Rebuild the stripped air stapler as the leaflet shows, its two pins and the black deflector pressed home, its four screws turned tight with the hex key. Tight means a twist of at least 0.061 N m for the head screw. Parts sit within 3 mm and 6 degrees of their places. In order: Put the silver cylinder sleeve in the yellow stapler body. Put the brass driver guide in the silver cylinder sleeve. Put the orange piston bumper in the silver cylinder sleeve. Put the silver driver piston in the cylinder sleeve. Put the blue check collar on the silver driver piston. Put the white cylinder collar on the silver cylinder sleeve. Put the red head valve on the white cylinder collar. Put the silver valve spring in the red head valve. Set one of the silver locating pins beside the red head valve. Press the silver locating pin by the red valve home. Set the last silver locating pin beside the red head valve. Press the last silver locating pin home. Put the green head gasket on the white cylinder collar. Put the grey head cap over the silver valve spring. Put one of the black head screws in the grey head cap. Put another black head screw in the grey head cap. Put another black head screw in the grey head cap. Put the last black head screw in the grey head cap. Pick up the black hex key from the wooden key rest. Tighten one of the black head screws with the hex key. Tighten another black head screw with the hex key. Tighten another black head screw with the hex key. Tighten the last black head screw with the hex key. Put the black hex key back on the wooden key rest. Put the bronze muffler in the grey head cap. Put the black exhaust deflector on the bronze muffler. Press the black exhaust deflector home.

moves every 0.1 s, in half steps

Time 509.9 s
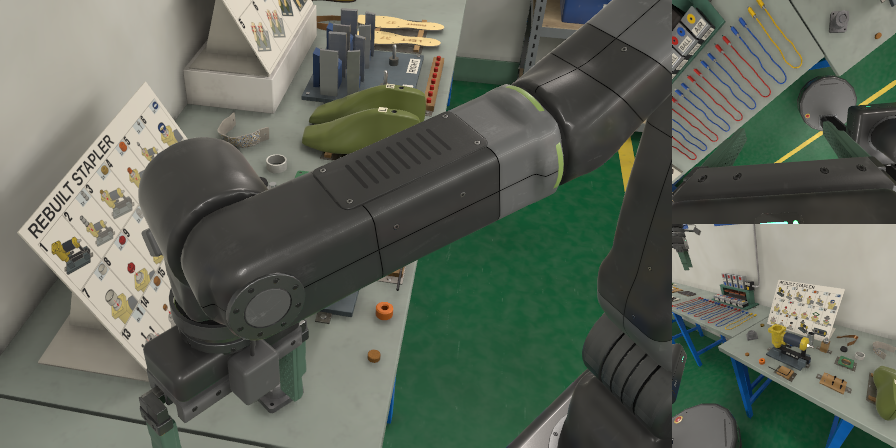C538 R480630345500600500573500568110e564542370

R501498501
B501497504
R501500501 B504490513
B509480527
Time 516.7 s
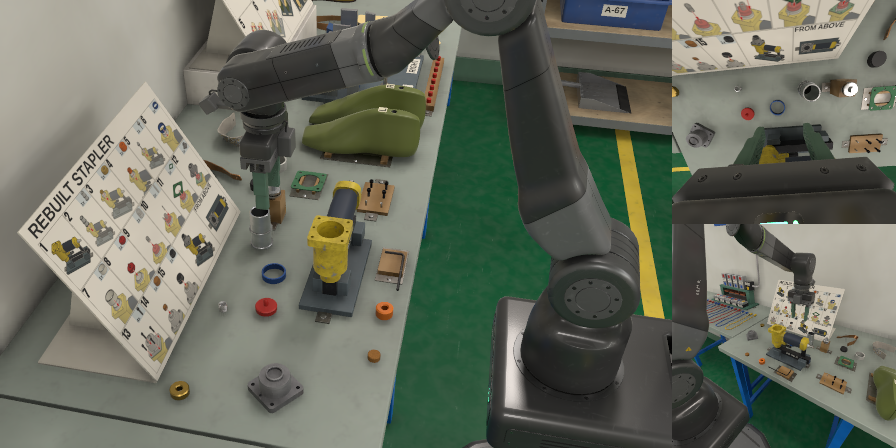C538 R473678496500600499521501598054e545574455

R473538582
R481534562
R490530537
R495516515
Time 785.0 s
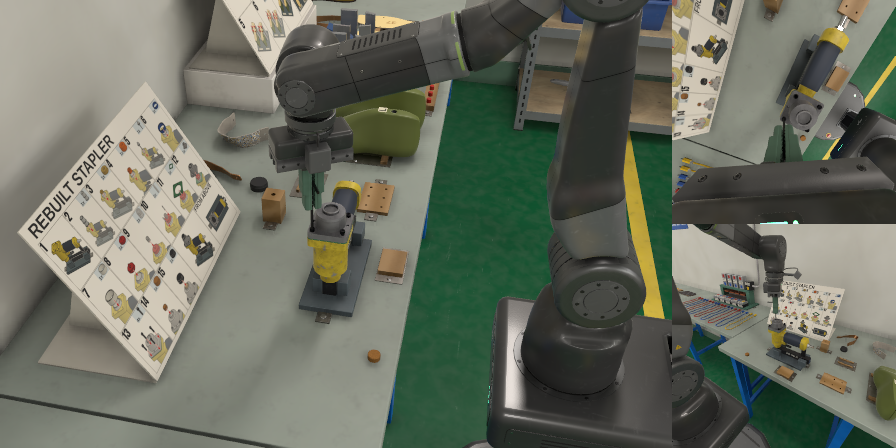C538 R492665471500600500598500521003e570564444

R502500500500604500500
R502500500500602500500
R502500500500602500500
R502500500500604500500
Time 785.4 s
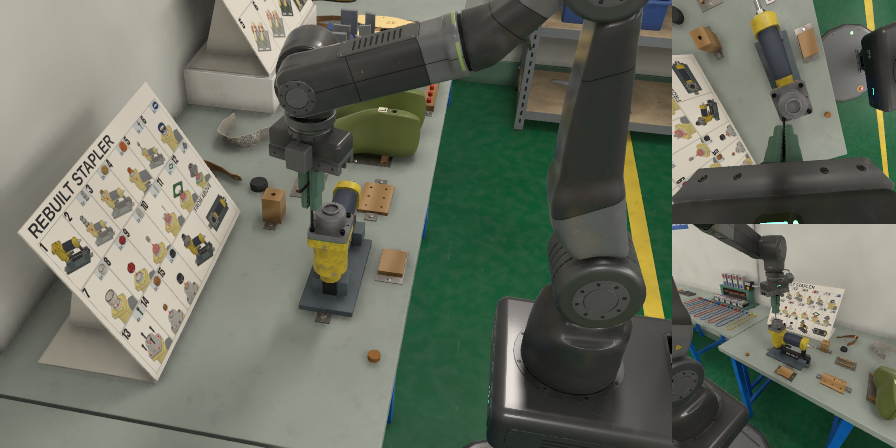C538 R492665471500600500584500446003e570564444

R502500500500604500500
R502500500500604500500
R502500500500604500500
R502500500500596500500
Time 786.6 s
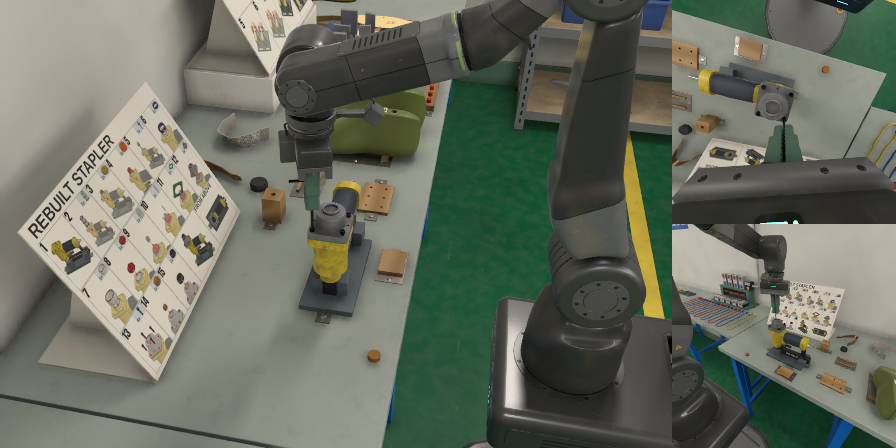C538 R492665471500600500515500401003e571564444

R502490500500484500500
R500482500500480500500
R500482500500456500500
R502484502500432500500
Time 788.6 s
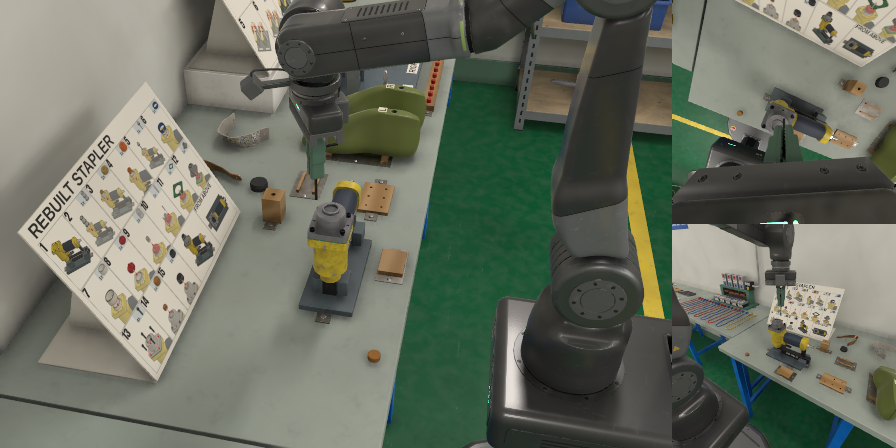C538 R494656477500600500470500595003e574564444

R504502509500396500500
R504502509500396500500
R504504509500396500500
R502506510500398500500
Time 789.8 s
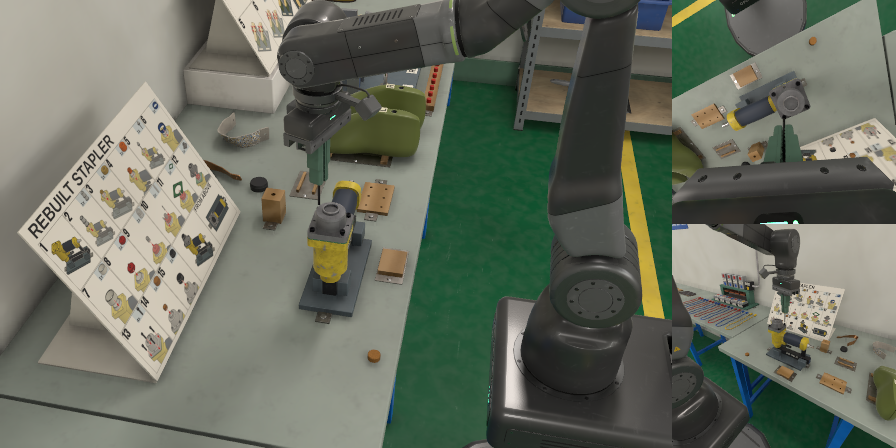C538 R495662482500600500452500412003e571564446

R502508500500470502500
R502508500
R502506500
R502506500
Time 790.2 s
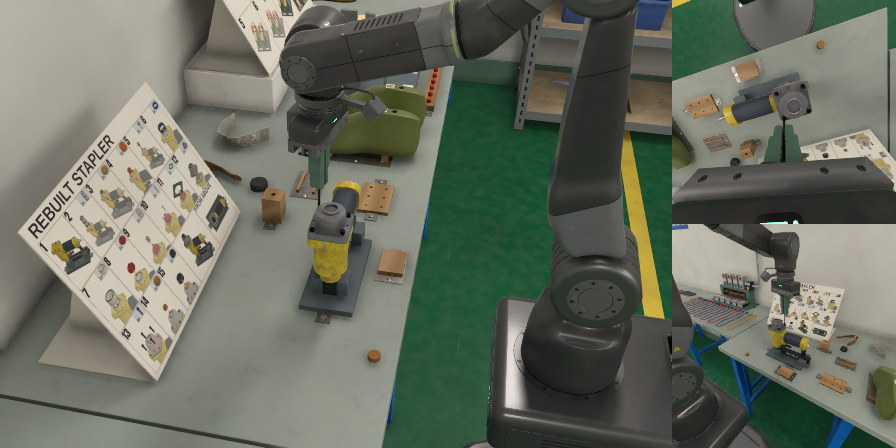C538 R495664482499600500459500409003e570565446

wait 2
R500498500
R500492500
R502490500
R502496500
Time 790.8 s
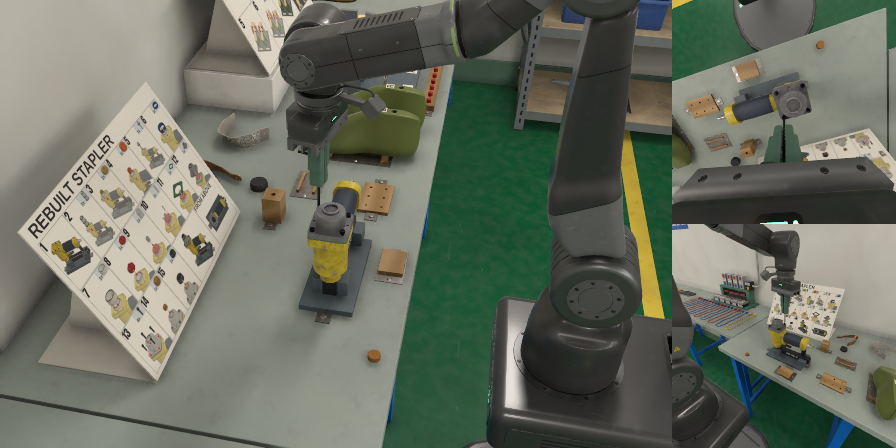C538 R495663482499600500459500409003e571564446

R502502500
R502506500
R502508500
R500506500
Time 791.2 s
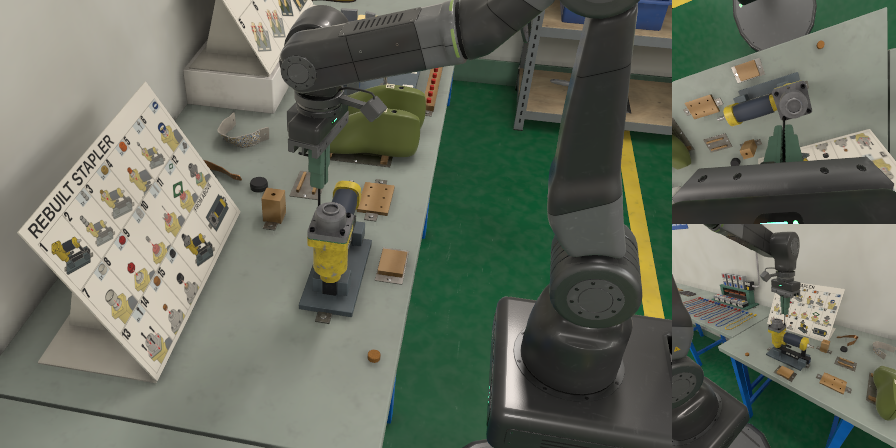C538 R495663482499600500459500409003e570565446

R502504500
hold
hold
R500498500
R500490500
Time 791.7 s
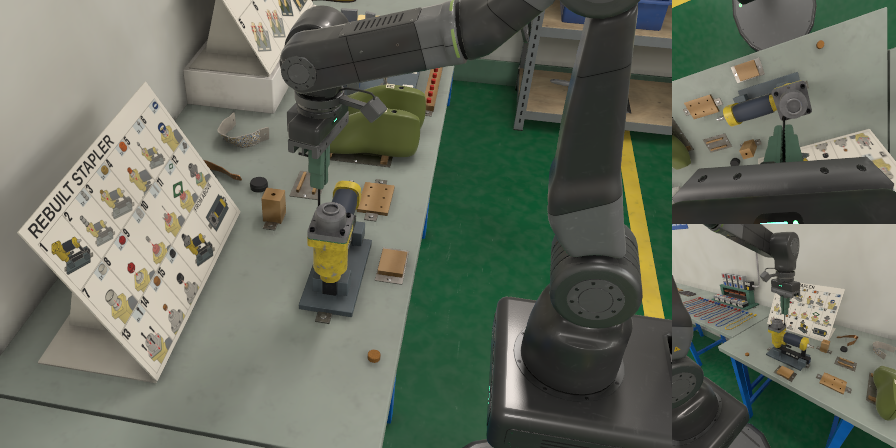C538 R495664482499600500459500409003e570565446

R502490500500508498500
R502498500500516500500
R500504500
R502504500
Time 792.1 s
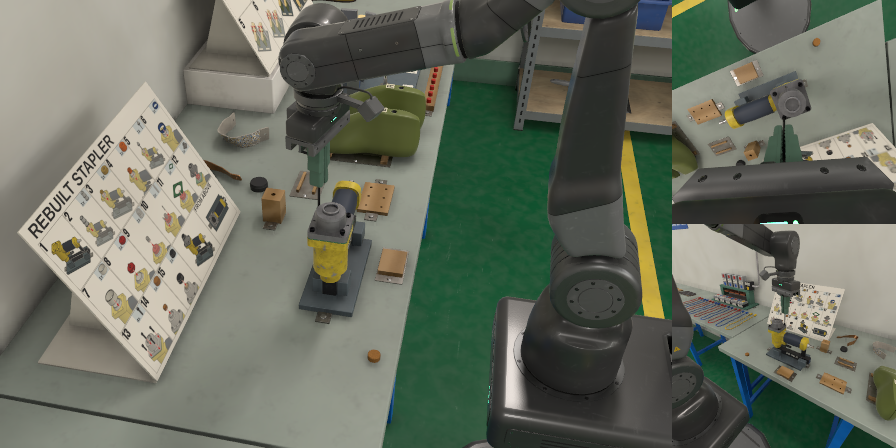C538 R495663482500600500453500412003e571565446

R502506500
R502508500
hold
hold
R502498500
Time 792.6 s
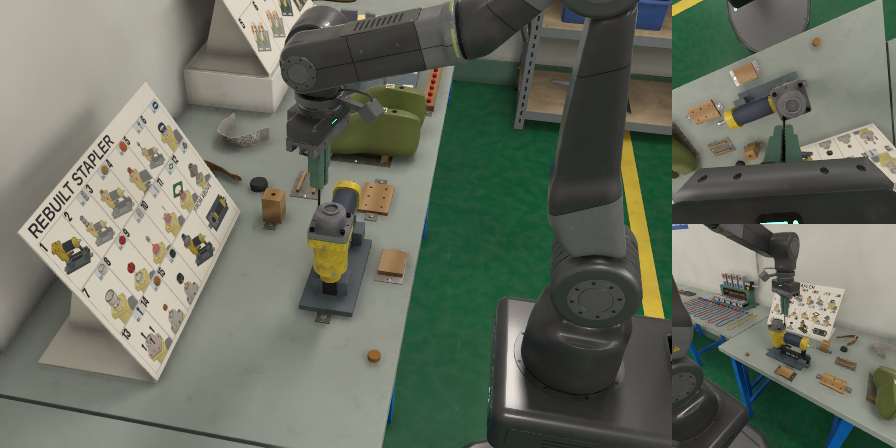C538 R495664482499600500453500412003e570565446

R502490500500506498500
R500490500500532498500
R500496500500560500500
R500500500500572500500
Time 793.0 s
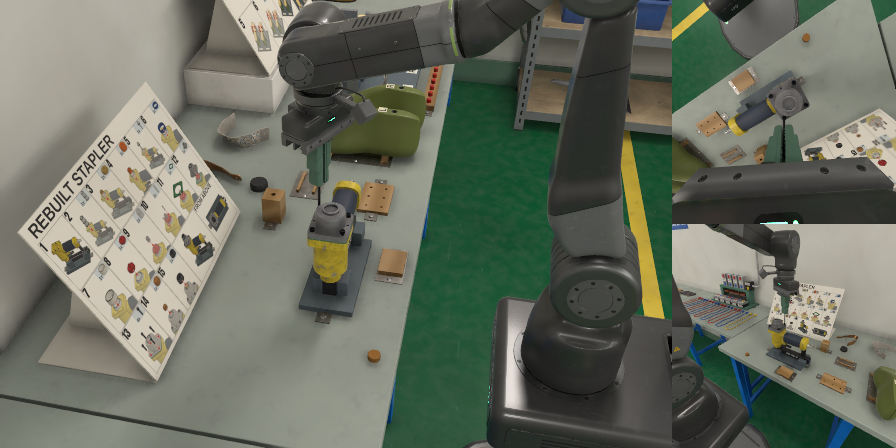C538 R495663482500600500433500426003e570565446

R502500500500574500500
R502500500500576500500
R502500500500570500500
R500502500500542500500
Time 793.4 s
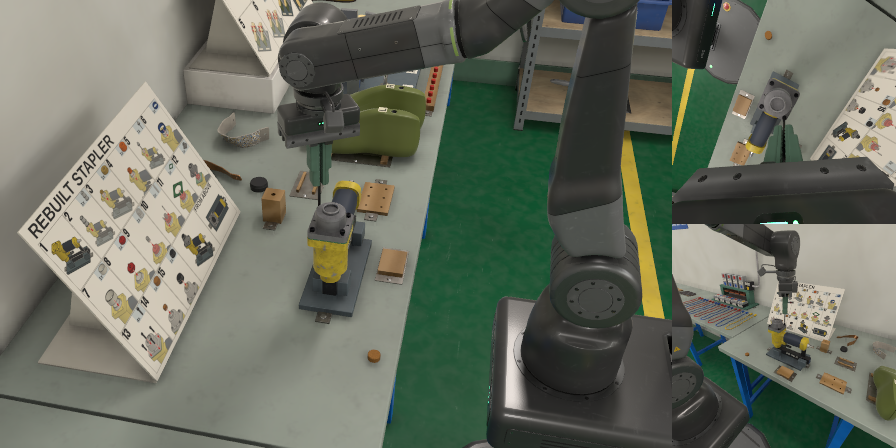C538 R495663482500600500404500473003e570565446

R500504500500514500500
R502506500
R502506500
R502506500
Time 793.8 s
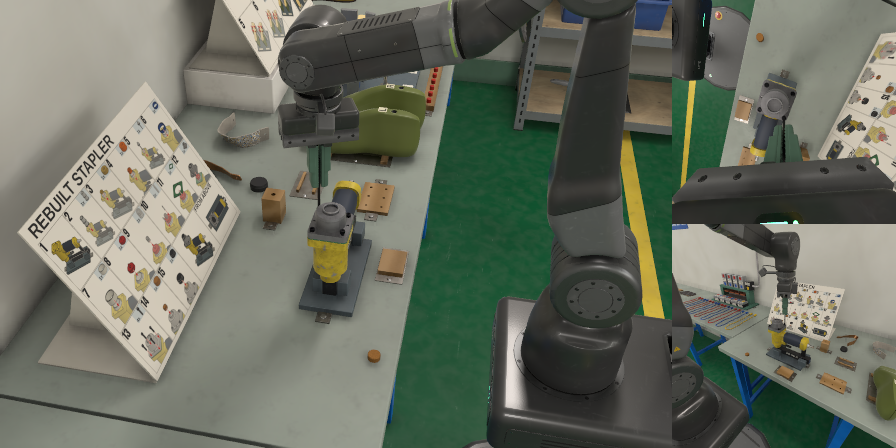C538 R495663482500600500402500479003e570565446

hold
hold
R502498500
R502492498
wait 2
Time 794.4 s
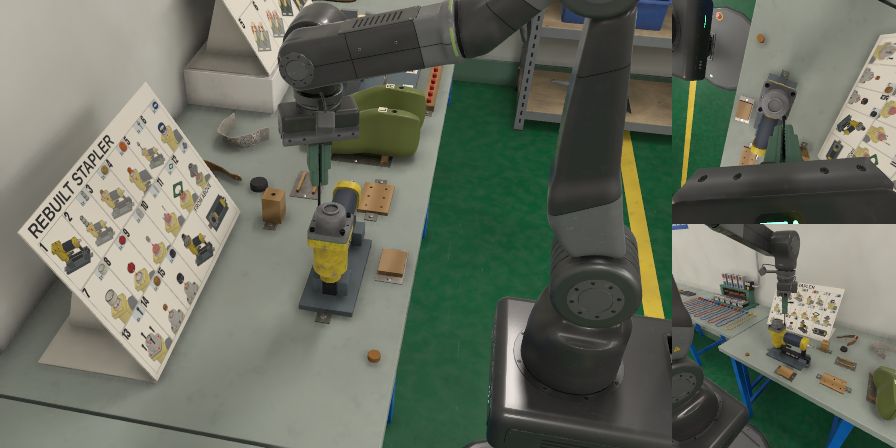C538 R495663482500600500402500479003e570565446

R502502500
R502506500
R500508500
R500506500
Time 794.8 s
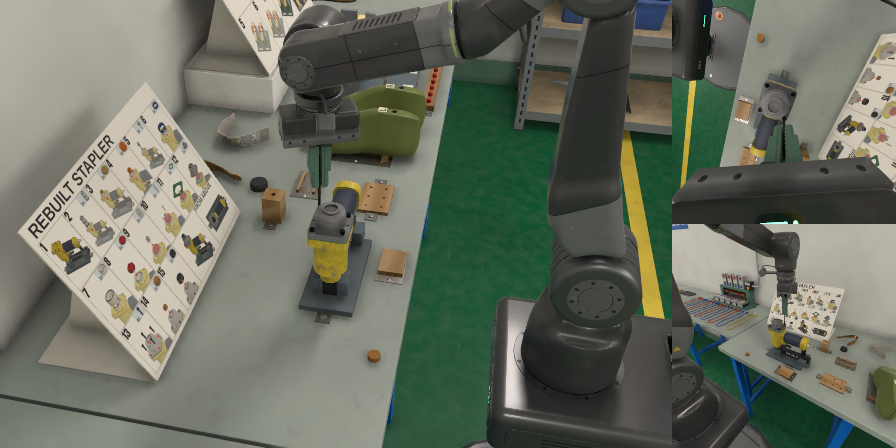C538 R495663482500600500402500479003e570565446

hold
R502506500
hold
hold
R500498500
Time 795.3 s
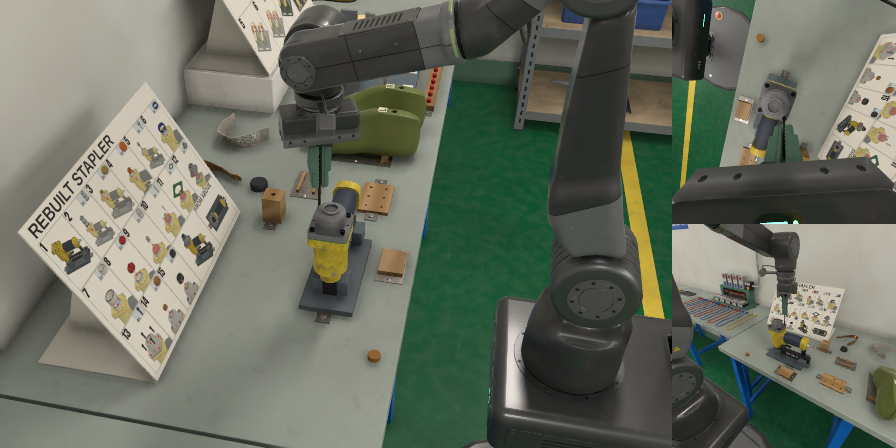C538 R495663482500600500402500479003e570565446

R500492500
hold
hold
R500502500
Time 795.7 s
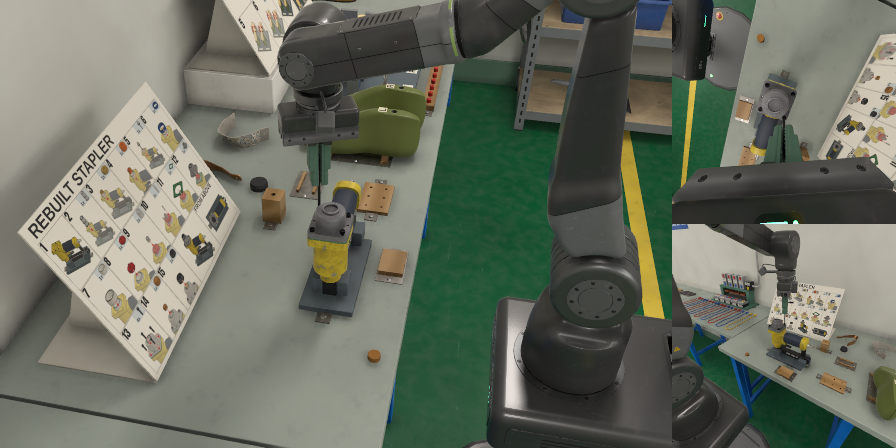C538 R495663482500600500402500479003e570565446

R500506500
R502506500
R502506500
hold
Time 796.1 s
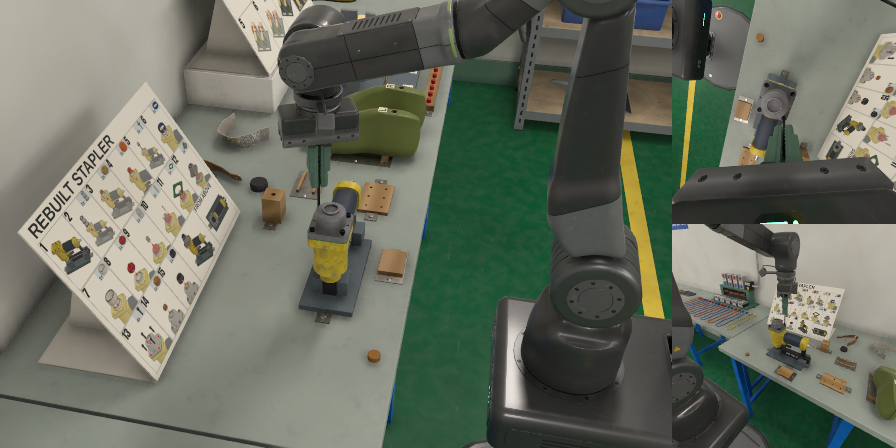C538 R495663482500600500402500479003e570565446

R502506500
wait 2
R502498500
R502492500
R502492498
hold
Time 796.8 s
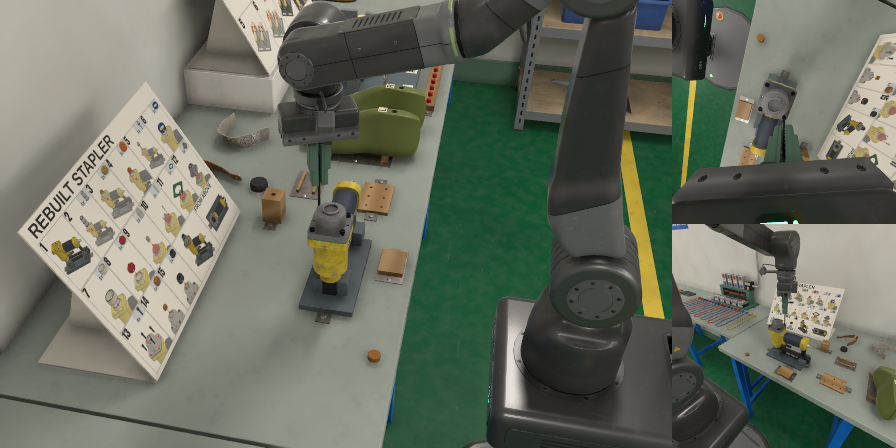C538 R495663482500600500402500479003e570565446

R502502500
R502506500
R500508500
R500506500
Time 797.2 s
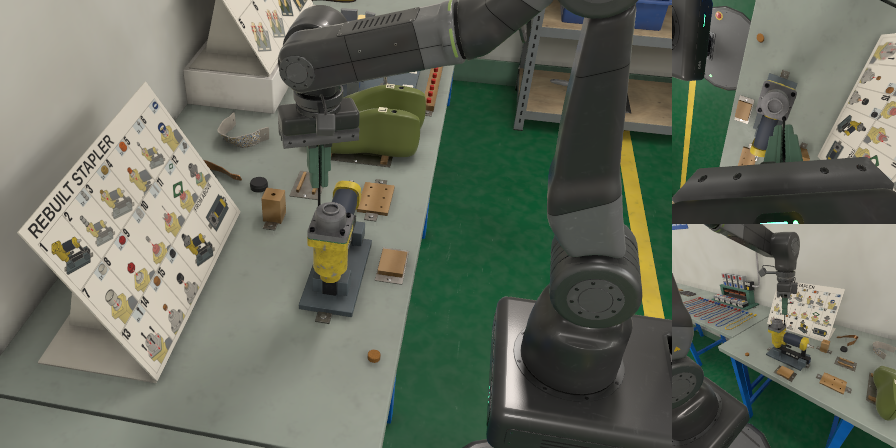C538 R495664482500600500402500479003e570565446

R502504500
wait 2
R502498500
R502492500500494500500
R502490500500458500500
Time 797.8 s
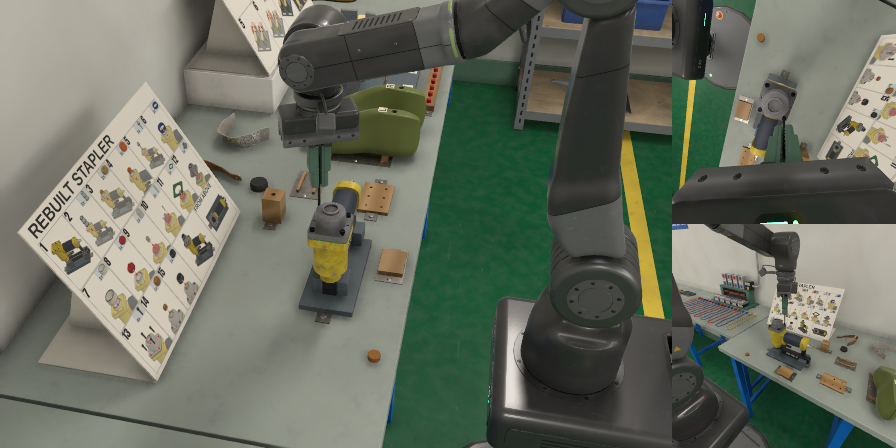C538 R495663482500600500403500477003e570565446

R502496500500422500500
R500500498500406500500
R500500498500408502500
R500502500500442502500
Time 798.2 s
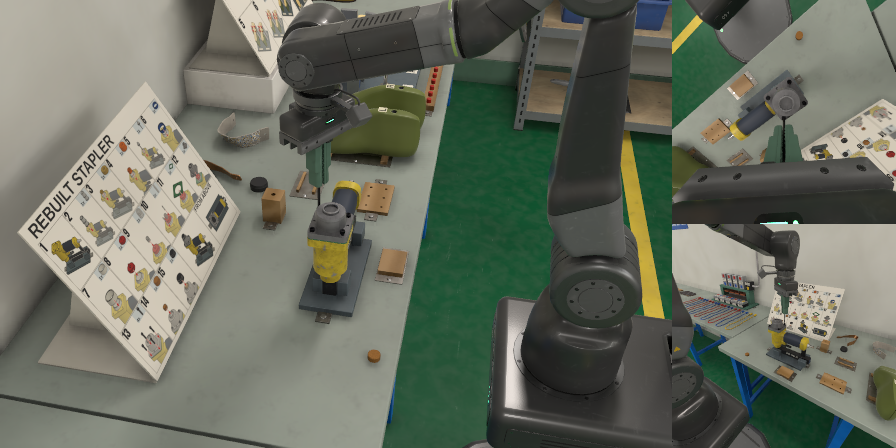C538 R495663482500600500437500423003e570565446

R502504500
R502506500
R502508500
hold
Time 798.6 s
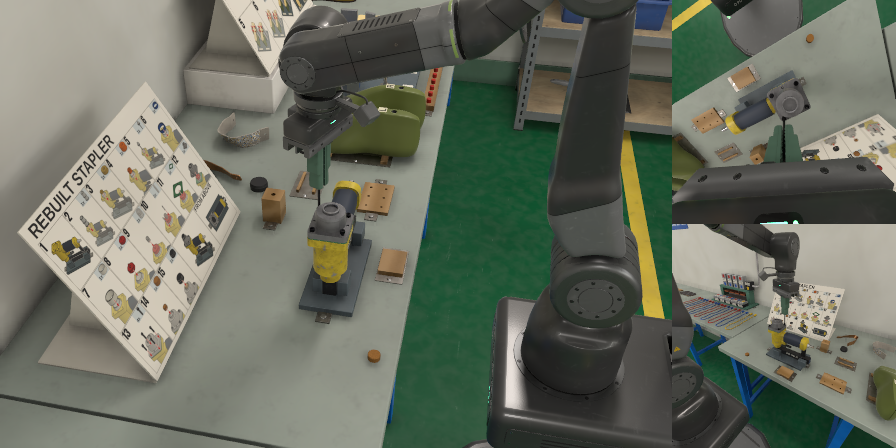C538 R495664482500600500443500418003e570565446

hold
hold
R502500500500544500500
R502500500500588500500
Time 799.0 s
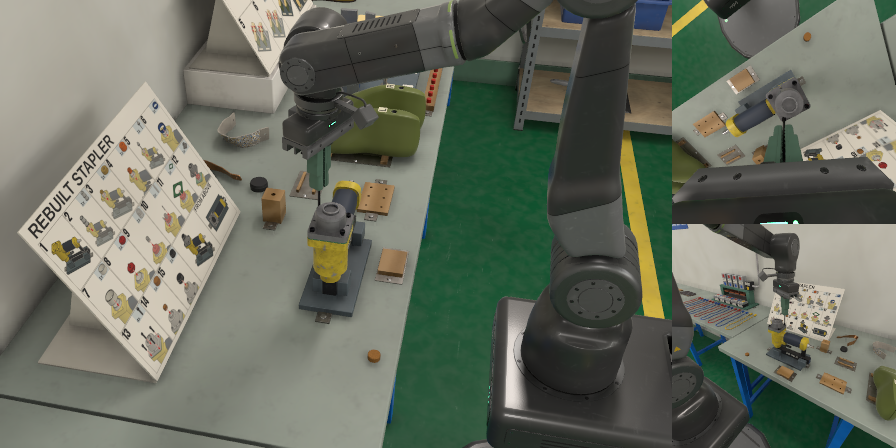C538 R495664482500600500433500426003e570565446

R502500500500602500500
R502500500500602500500
R502500500500604498500
R502500500500604498500
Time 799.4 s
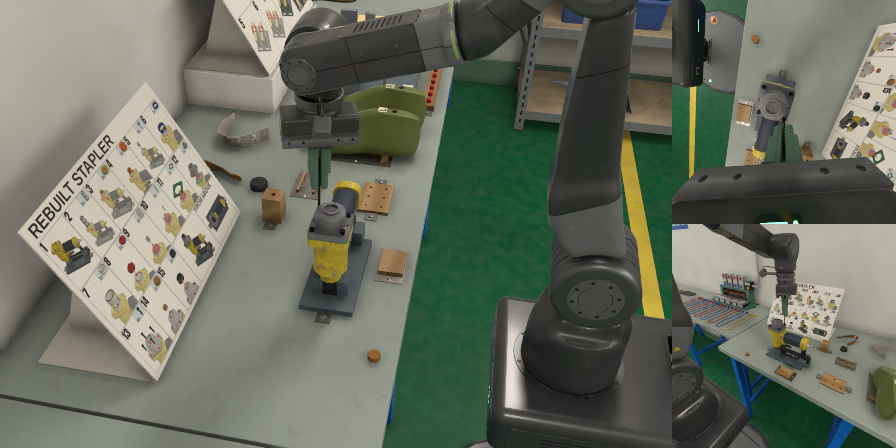C538 R495664482500600500400500496003e570565446

R502500500500604500500
R502500500500604500500
R502500500500604500500
R502500500500604500500
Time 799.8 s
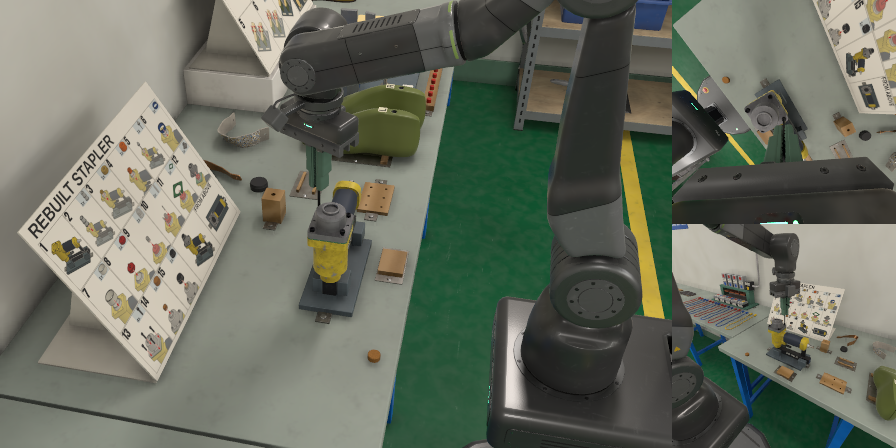C538 R495664482500600500427500568003e570565446

R502500500500604500500
R502500500500604498500
R502500500498604498500
R502500500500602500500
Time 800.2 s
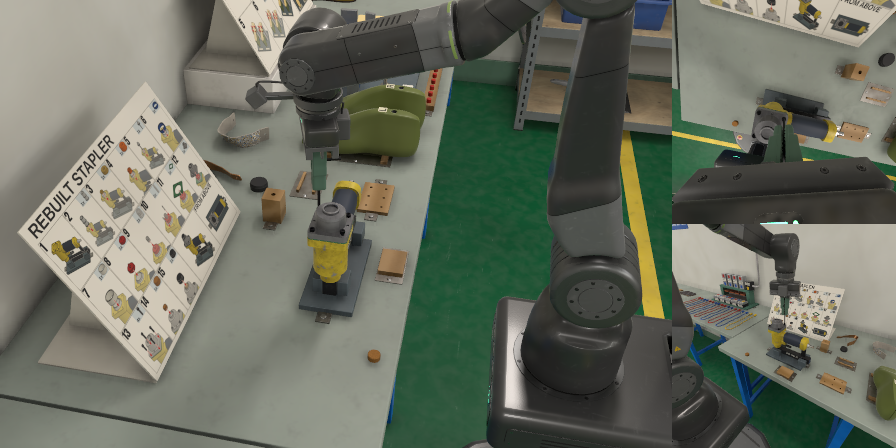C538 R495664482500600500498500600003e570565446

R502500500500602500500
R502500500500604500500
R502500500500604500500
R502500500500604500500
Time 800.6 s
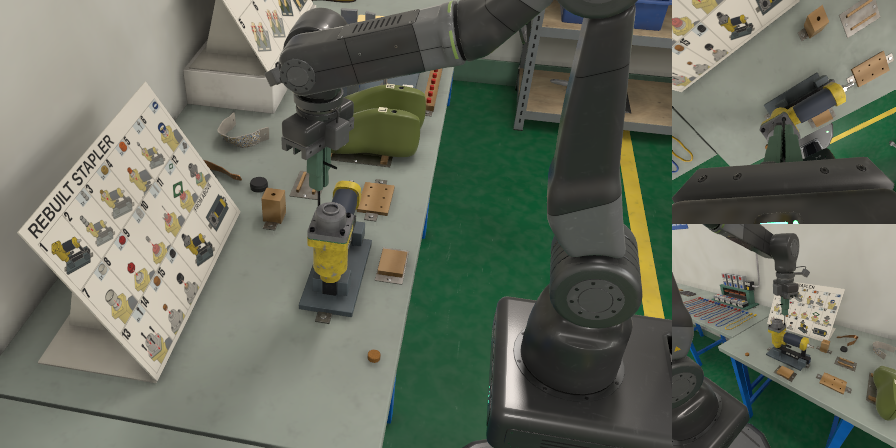C538 R495664482500600500562500578003e570565446

R502500500500604500500
R502500500500604500500
R502500500500604500500
R502500500498604500500
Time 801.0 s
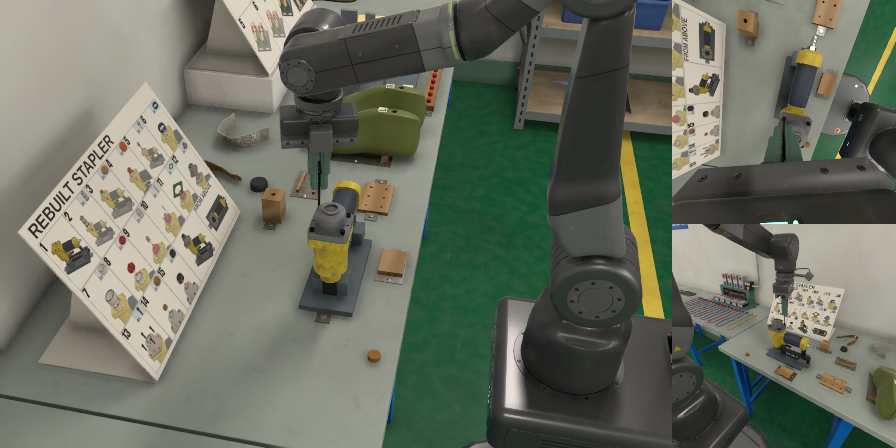C538 R495664482500600500600500500003e570565446

R502500500498604500500
R502500500500604500500
R502500500500604500500
R502498500500594500500
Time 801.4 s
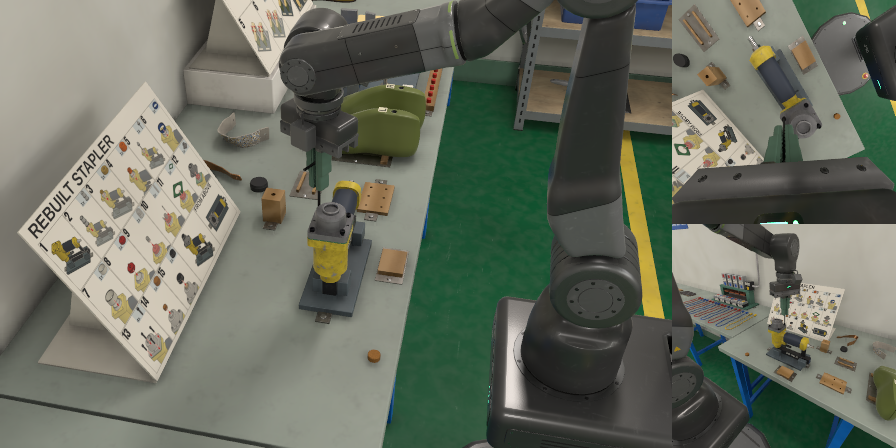C538 R495664482500600500570500429003e570565446

R502492500500552500500
R502486500500500500500
R502488500500448500500
R502496500500412500500
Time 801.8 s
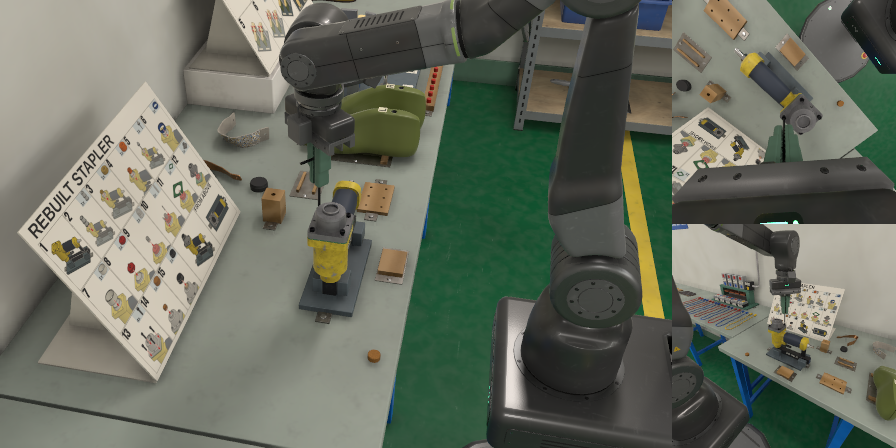C538 R495663482500600500560500420003e571564446

R500500500500396500500
R500500500500394500500
R502500500502394500500
R502500500502394500500
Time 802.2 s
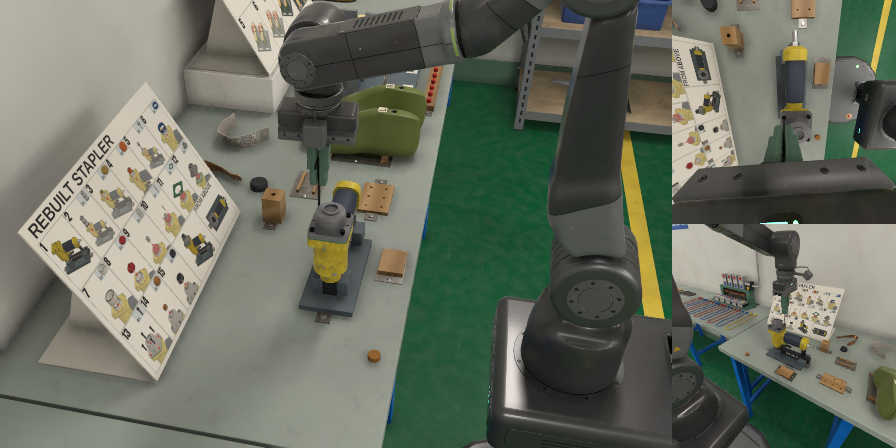C538 R495663482500600500600500496003e571564446

R502500498500394500500
R500498498500394500500
R500498500500394500500
R502500500500394500500
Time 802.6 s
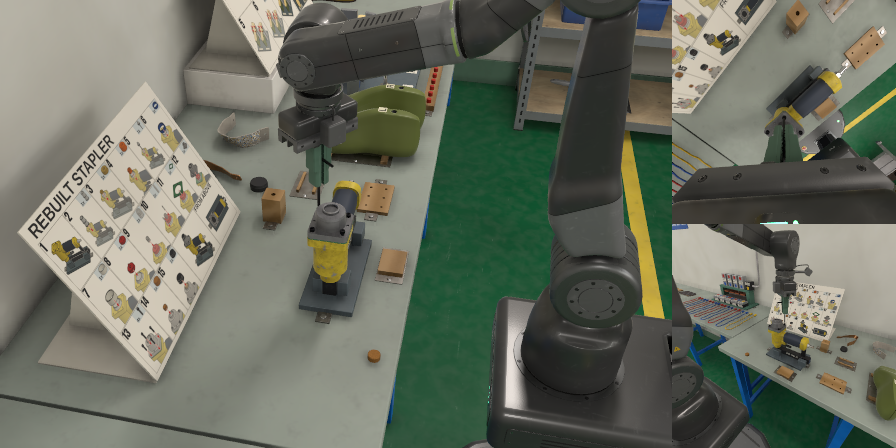C538 R495663482500600500579500562003e571564446

R502500500500394500500
R502498500500394500500
R502500500500394500500
R500500500502394500500
